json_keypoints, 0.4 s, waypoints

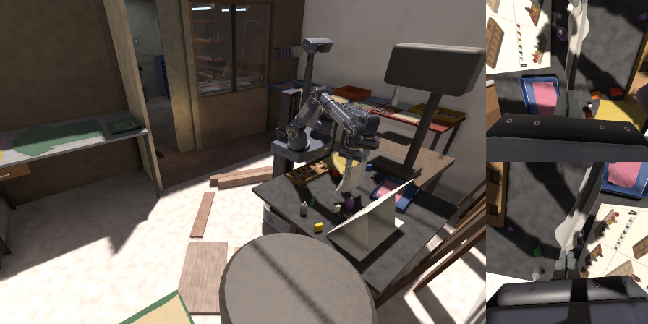R 536 -359 1048, 5 -1 -100, 96 28 4, 2. L 556 -205 1062, 11 -2 -99, -99 12 -12, 2. Base. Camera 989 -1538 1759, -64 58 -51, 67 74 0
{"right": {"points": [530.2, -357.9, 1167.7, 525.3, -362.2, 1047.3, 546.8, -356.0, 1048.3]}, "left": {"points": [542.4, -203.4, 1180.8, 545.2, -204.0, 1060.3, 567.1, -206.7, 1062.9]}, "base": [0.0, 0.0, 0.000]}

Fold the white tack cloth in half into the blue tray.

{"right": {"points": [529.9, -357.9, 1167.8, 525.4, -362.2, 1047.4, 546.1, -356.2, 1048.4]}, "left": {"points": [542.2, -201.5, 1181.0, 546.1, -202.0, 1060.7, 565.8, -204.5, 1063.0]}, "base": [-0.1, -0.1, 0.000]}
